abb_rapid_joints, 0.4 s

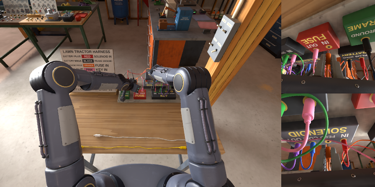R joints -20 61 -14 66 -39 22 43, 737 -87 79, 64 -1 -77, 1 100 0, 11. L joints -7 49 9 90 -54 12 23, 635 30 81, 55 -33 -77, 51 86 0, 11. Torso joints 541. Base. Head 0 49. Camera 53 0 692, 66 0 -75, 0 -100 0
T_ROB_R: MoveAbsJ [-19.8,61.4,-14.3,66.2,-39.2,22.2,42.7], vmax, fine, tool0;
T_ROB_R: g_MoveTo 11.3;
T_ROB_L: MoveAbsJ [-6.6,49.4,8.6,89.9,-53.6,12.0,23.5], vmax, fine, tool0;
T_ROB_L: g_MoveTo 11.3;
Set_torso [541.4];
Set_base [0.0,0.0,0.0];
Set_head [0.0,48.7];

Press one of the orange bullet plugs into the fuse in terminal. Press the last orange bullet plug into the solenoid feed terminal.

T_ROB_R: MoveAbsJ [-19.9,61.4,-14.3,66.1,-39.2,22.4,42.7], vmax, fine, tool0;
T_ROB_R: g_MoveTo 0.3;
T_ROB_L: MoveAbsJ [-6.6,49.3,8.4,90.2,-53.6,11.7,23.6], vmax, fine, tool0;
T_ROB_L: g_MoveTo 0.3;
Set_base [-0.1,0.0,0.0];
Set_head [-0.1,48.8];
